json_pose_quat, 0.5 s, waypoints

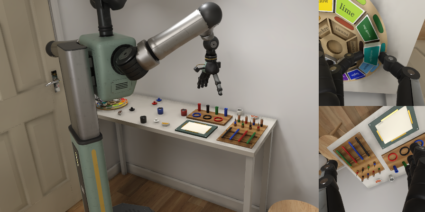R 522 -155 275, 0 0 -100, 0 100 0, 126, tips 0 -75 145, 23 74 147, 0 74 147, -23 74 147. L 167 591 49, 3 1 -100, -90 -43 -3, 24, tips 0 21 145, 23 -91 138, 0 -21 146, -23 -82 143. Base. Camera -399 -1347 797, 43 82 -38, 88 -48 -6
{"right": {"position": [0.522, -0.155, 0.275], "rotation": [0.002, 0.000, 1.000, 0.001], "gripper": 0.126, "thumb": [0.000, -0.075, 0.145], "index": [0.023, 0.074, 0.147], "middle": [0.000, 0.074, 0.147], "ring": [-0.023, 0.074, 0.147]}, "left": {"position": [0.167, 0.591, 0.049], "rotation": [0.013, -0.846, 0.532, -0.011], "gripper": 0.024, "thumb": [0.000, 0.021, 0.145], "index": [0.023, -0.091, 0.138], "middle": [0.000, -0.021, 0.146], "ring": [-0.023, -0.082, 0.143]}, "base": [0.000, 0.000, 0.000]}

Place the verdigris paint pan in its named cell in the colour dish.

{"right": {"position": [0.523, -0.155, 0.274], "rotation": [0.000, 0.000, 1.000, -0.001]}, "left": {"position": [0.166, 0.593, 0.047], "rotation": [0.014, -0.850, 0.527, -0.010], "gripper": 0.010, "thumb": [0.000, 0.014, 0.144], "index": [0.023, -0.091, 0.139], "middle": [0.000, -0.012, 0.144]}}
